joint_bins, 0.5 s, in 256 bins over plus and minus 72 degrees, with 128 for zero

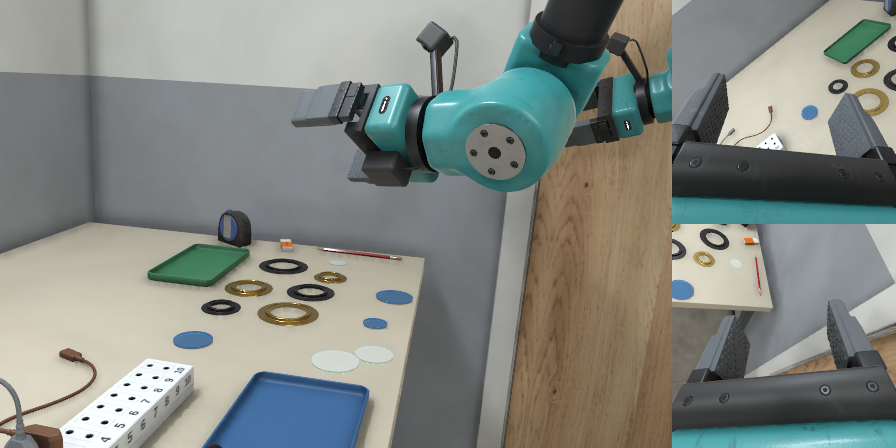R joints -6 6 144 18 -44 111, 498 -299 299, 95 -1 -31, 19 -78 59, 73. L joints -12 26 132 11 -59 120, 619 196 278, 99 -10 -13, -16 -80 -58, 94. Camera 283 725 333, 52 -82 -23, -84 -54 6

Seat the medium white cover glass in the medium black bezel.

111 146 112 168 145 103 174 142 127 122 112 136 134 255
